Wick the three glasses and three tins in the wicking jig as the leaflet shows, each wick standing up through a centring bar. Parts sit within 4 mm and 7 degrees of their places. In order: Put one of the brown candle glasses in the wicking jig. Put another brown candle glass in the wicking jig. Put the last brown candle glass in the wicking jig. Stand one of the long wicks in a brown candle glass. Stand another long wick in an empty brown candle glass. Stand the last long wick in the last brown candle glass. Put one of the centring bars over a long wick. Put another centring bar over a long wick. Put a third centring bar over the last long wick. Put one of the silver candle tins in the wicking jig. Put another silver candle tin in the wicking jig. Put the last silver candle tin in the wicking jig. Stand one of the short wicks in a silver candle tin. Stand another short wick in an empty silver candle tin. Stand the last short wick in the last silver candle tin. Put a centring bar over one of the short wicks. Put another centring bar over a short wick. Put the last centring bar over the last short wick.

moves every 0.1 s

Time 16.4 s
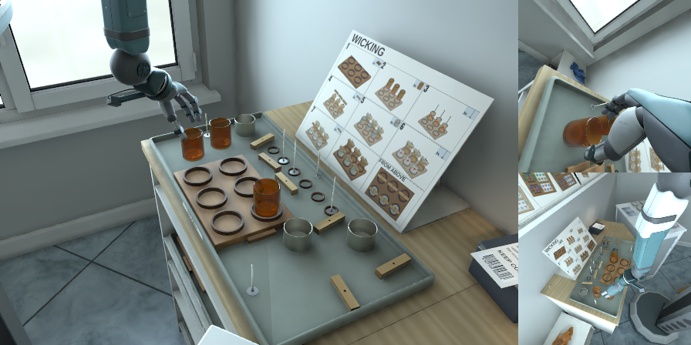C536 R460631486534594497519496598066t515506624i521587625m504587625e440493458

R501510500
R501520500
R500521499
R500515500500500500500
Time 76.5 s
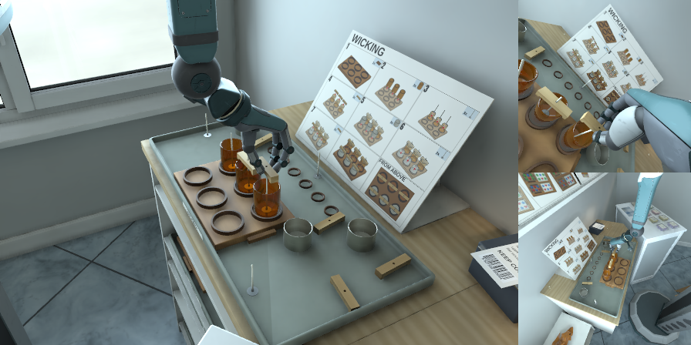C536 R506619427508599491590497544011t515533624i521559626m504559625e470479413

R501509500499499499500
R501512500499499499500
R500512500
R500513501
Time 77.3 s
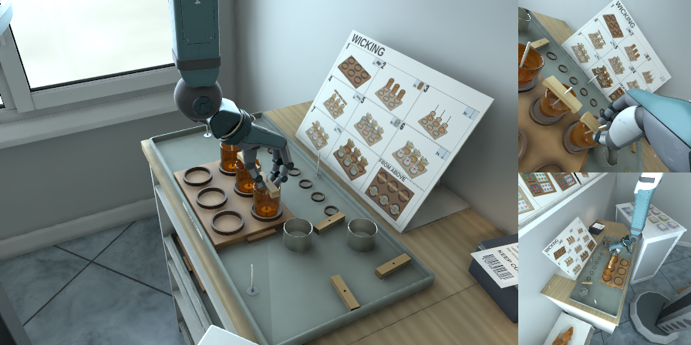C536 R507628427509599491589496545011t515533624i521559626m504559625e472489414

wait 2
Rt502512496i500491497m500496498
Rt501504499i500497499m500499499
Rt500499500i500501500m500501500
Rt500497500i500503500m500503500
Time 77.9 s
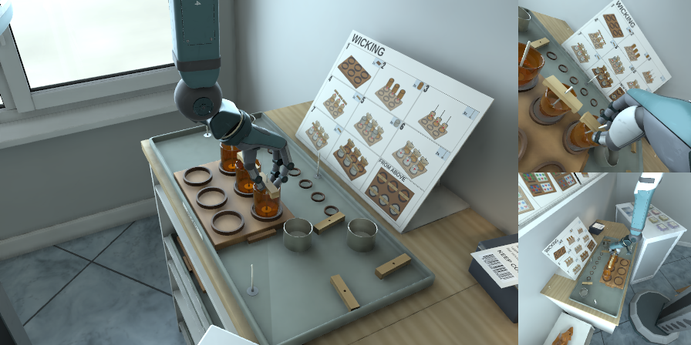C536 R507628427509599491589496545013t515531625i521559626m504560625e472489414

Rt500496500i500505500m500505500
Rm500504500
Rt500499500i500504500
Ri500502500
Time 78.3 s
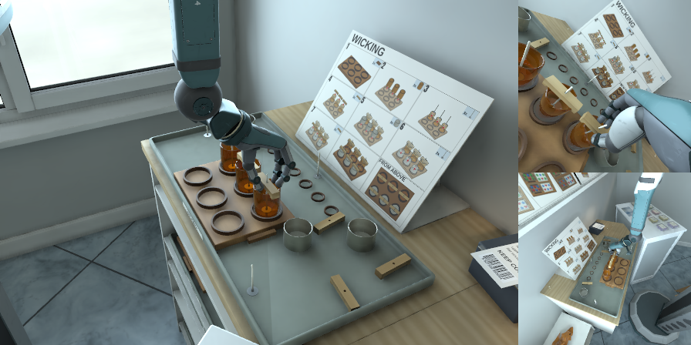C536 R507628427509599491589496545021t514528625i521564626m504564625e472489414

Rt501501500
R499499500
R499498500
R499495500
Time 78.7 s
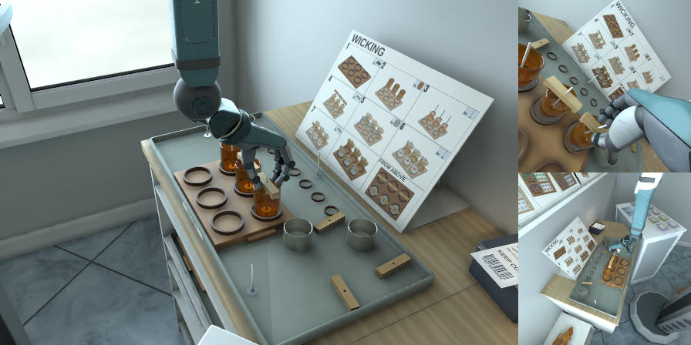C536 R506628427509599491589496545021t515529624i521565626m504564625e472489414

R500493500
R500492500
R501493500
hold
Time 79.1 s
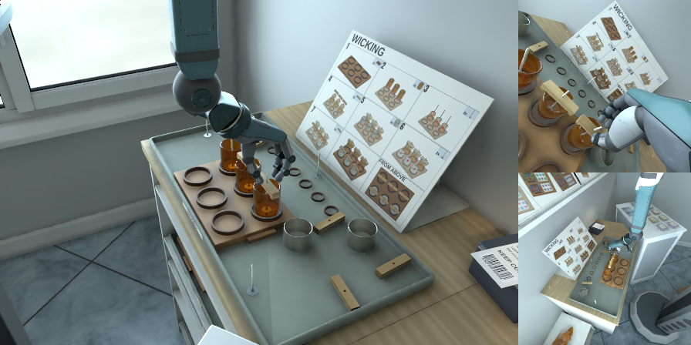C536 R507625427509599491589496545021t515529624i521565626m504564625e471486414

hold
hold
R506490496501502500500t500488500i500511500m500512500
R514482490502505500500t500487500i500513500m500514500
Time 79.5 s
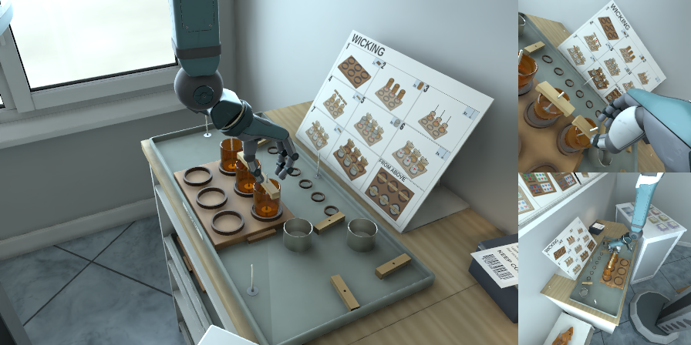C536 R508622426509599491590495543033t515523625i521571626m504571625e471484413

R527484482503510501500
R538492475505514502500
R544496471505515502500
R545499469505515501500
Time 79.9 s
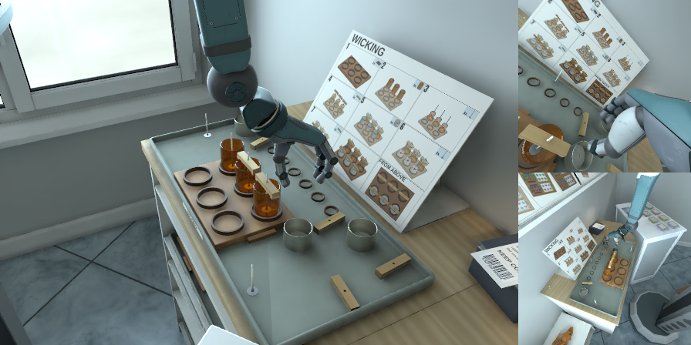C536 R524619416505600497597496524047t515516624i521578626m504578625e473482405

R545499469506515500500
R545499469506515500500
R545500468506514501500
R544500469506514500500
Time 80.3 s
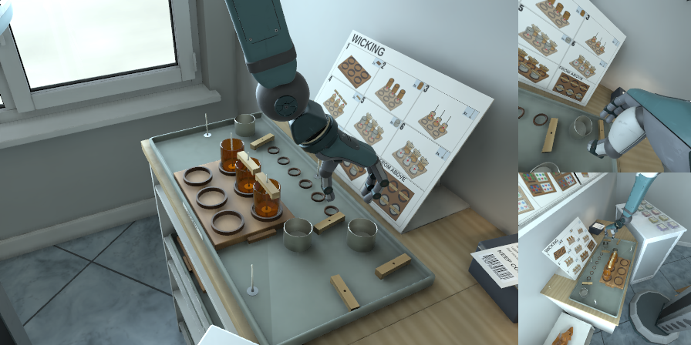C536 R543619404504600505600496502047t515516624i521578626m504578625e475487396

R544502469506513500500
R542507470505512500500
R534521475504510500500
R524535482503507499500
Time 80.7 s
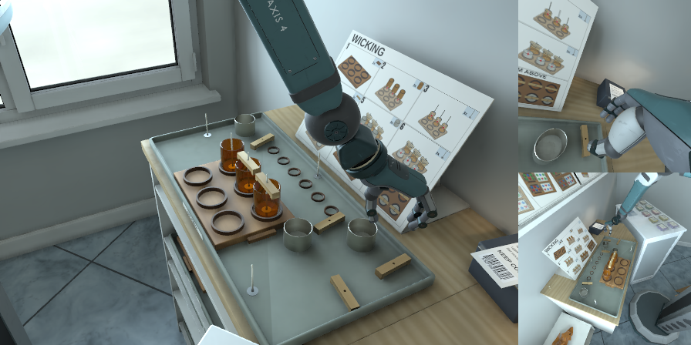C536 R559625394504599511599498485047t515516624i521578626m504578625e477499389

R514539489502504499500
R506535495
R502527498
R500519499500500499500
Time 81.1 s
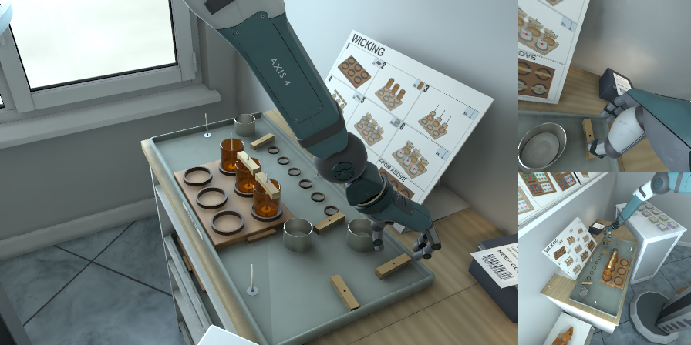C536 R562638392505599512598497483047t515516624i521578626m504578625e477517387

R500509499
R499503499
hold
hold
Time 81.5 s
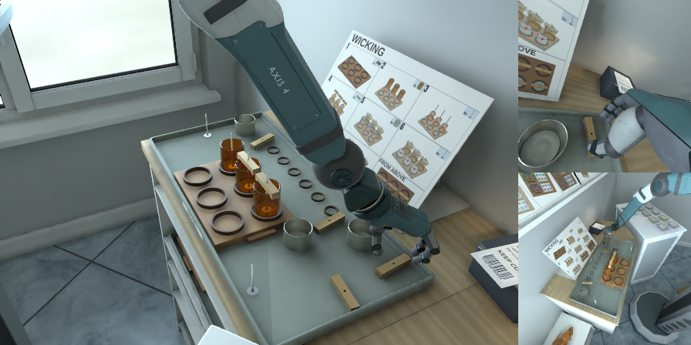C536 R562640391506599512598497483047t515516624i521578626m504578625e476520387

hold
R500509500
R499518500
R498520500
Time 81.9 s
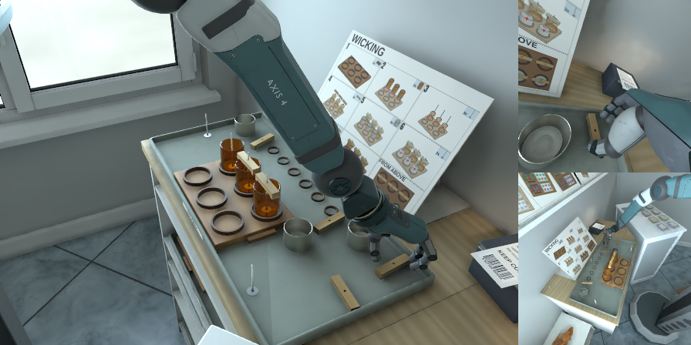C536 R562645391505599512598497483047t515516624i521578626m504578625e475524387

R500514500
R500507500
hold
hold
Rt500506500i500494500m500495500
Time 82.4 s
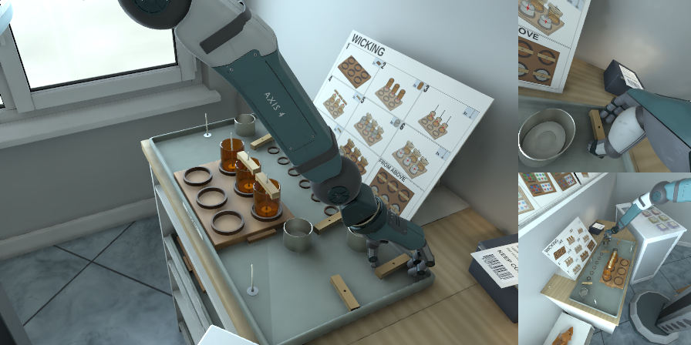C536 R562647391506599512598497483047t515516624i521578626m504578625e474529387

R500500500
Rt500506500i500494500m500495500
Rt500505500i500494500m500495500
Rt500504500i500494500m500495500
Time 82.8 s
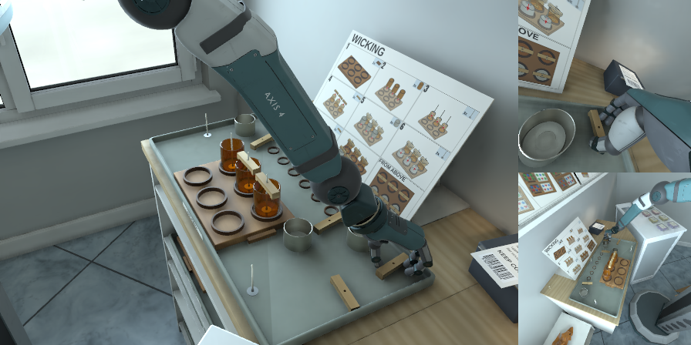C536 R562647391506599512598497483033t515523625i521571626m504572625e474529387

Rt500504500i500494500m500495500
Rt500504500i500494500m500495500
Rt500505500i500494500m500495500
Rt500505500i500493500m500495500
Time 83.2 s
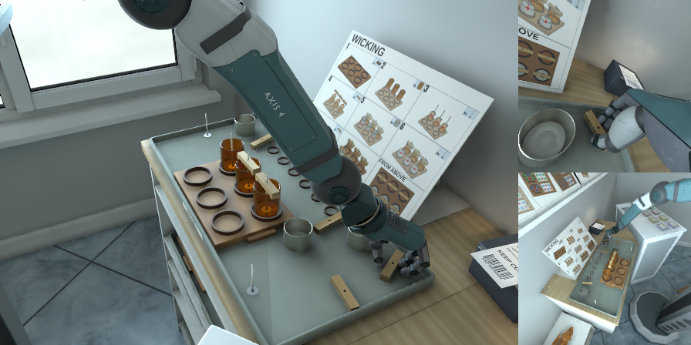C536 R562647391506599512598497483021t515528625i521563626m504565625e474529387

Rt500505499i500493499m500495500
Rt500505499i500493499m500495500
Rt499500500i500499500m500495500
Rt500499500m500495500
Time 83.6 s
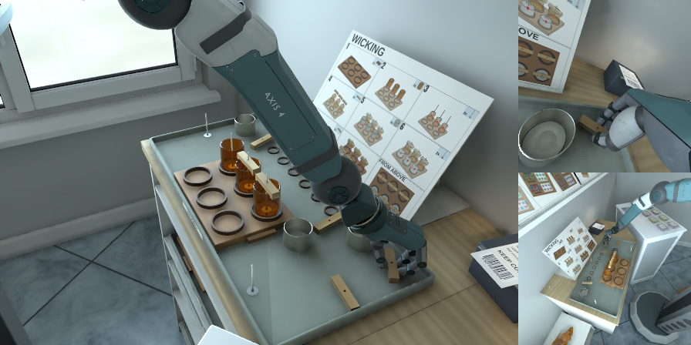C536 R562647391506599512598497483014t515530625i521558626m504560625e474529387

Rt500504499i500496499m500500499
Rt501512497i499492497m500499499
Rt502517495i499489496m501498498
R500498500t502517495m501496498
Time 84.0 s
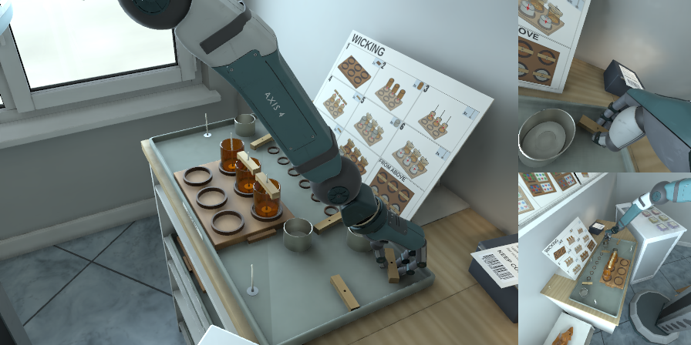C536 R562647391506599512598497483012t515531624i521557626m504559625e474529387

R500487500i499489496m500495498
R499473501
R496459504
R491452509500499500500
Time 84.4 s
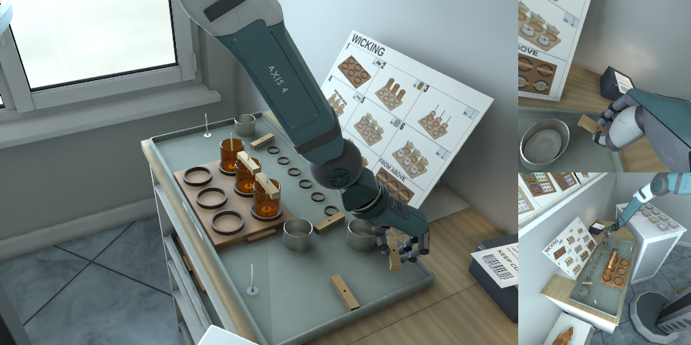C536 R561637392506599512598496483011t515532624i520557626m504559625e477516387

R484452516500497500500
R477456523500496501500
R471466531500494501500
R466476536500493501500
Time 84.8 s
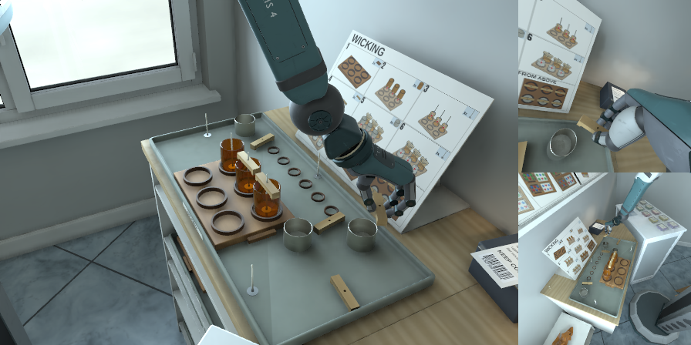C536 R554620399506599513599496487011t515532624i520557626m504559625e476492392

R462487539500492501500
R461494541500492501500
R460498542500491501500
R460499542500491501500
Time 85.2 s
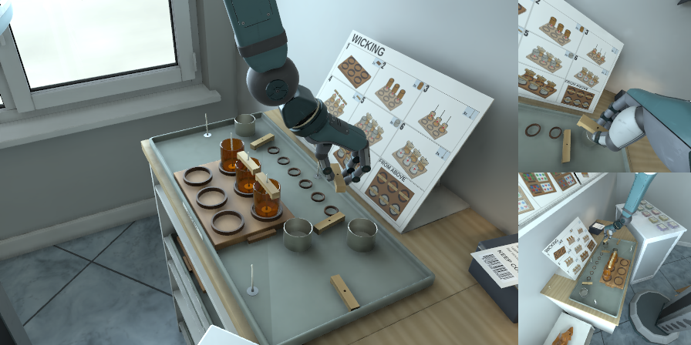C536 R536615417504599513600496500011t515532624i520557626m504559625e473483401

R460500542500491501500
R460500542500490500500
R460501542500490500500
R460501542500489500500
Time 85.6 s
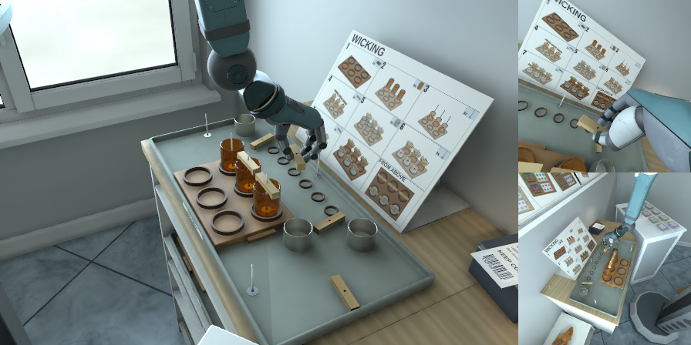C536 R519615434502599513599496515011t515532624i520557626m504559625e470479412

R460500542500489501500
R460500542500489501500
R460501542501488500500
R460503541501488500500
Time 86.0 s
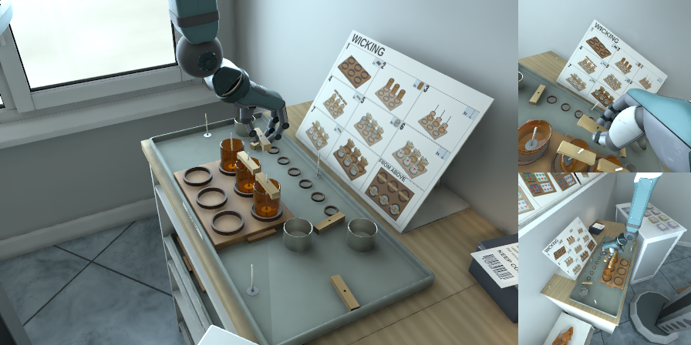C536 R502615451500599513595496531011t515532624i520557626m504559625e464478425

R464504537500489501500
R469505532500490501500
R477507524500493500500
R485508516501496500500
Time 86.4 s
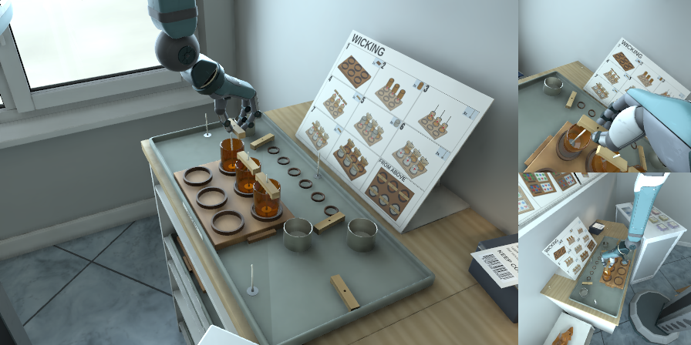C536 R489618463498599513590496544011t515532624i520557626m504559625e459479435

R492505508501498500500
R497502503
hold
hold
hold
